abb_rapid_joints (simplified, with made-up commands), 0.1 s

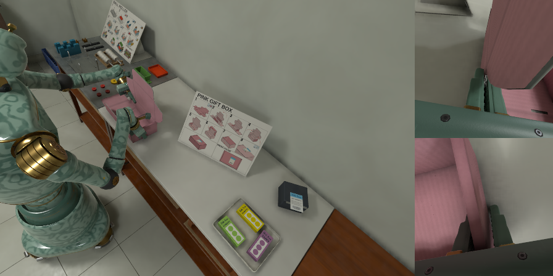R joints 35 5 -32 110 56 -137 88, 516 -101 20, 39 -1 -92, -4 -100 -1, 20. L joints 58 20 -30 52 134 -101 -57, 606 111 63, -3 -94 -35, -100 4 -2, 3. Torso joints 247. Base. Camera 122 -791 981, 53 37 -76, 71 -68 17
T_ROB_R: MoveAbsJ [35.0,5.4,-32.1,109.6,56.4,-136.8,87.7], v10, fine, tool0;
T_ROB_R: g_MoveTo 19.6;
T_ROB_L: MoveAbsJ [58.4,19.7,-29.6,51.9,134.5,-100.8,-57.3], v10, fine, tool0;
T_ROB_L: g_MoveTo 2.9;
Set_torso [246.5];
Set_base [0.0,0.0,0.0];

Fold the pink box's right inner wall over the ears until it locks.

T_ROB_R: MoveAbsJ [34.8,7.0,-33.7,110.7,53.8,-133.8,86.5], v80, fine, tool0;
T_ROB_R: g_MoveTo 22.9;
T_ROB_L: MoveAbsJ [58.6,19.7,-29.7,52.1,134.1,-100.6,-57.2], v20, fine, tool0;
T_ROB_L: g_MoveTo 5.3;
Set_torso [245.7];
